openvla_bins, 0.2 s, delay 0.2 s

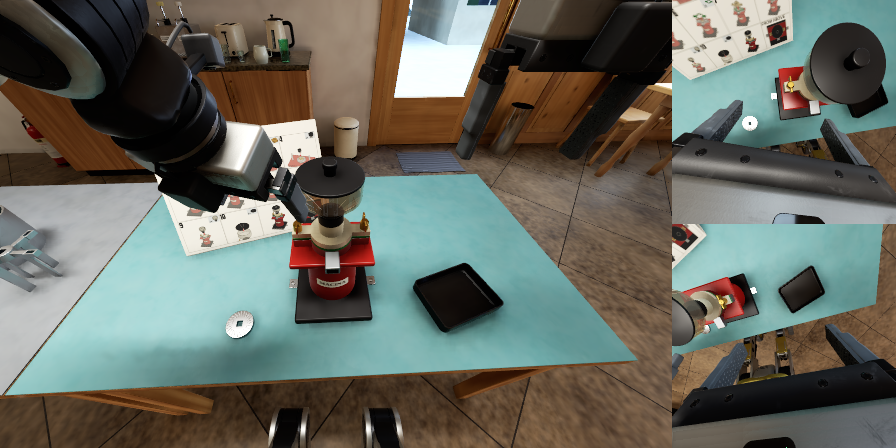R 204 -86 247, 0 70 72, 100 0 0, 110. L -101 -27 291, 12 34 93, 96 20 -20, 110. Base. Head 0 46. Camera 506, 0 -70 -72

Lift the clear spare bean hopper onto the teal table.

128 128 128 128 128 128 255 146 122 134 146 138 129 255 128 128 128 128 128
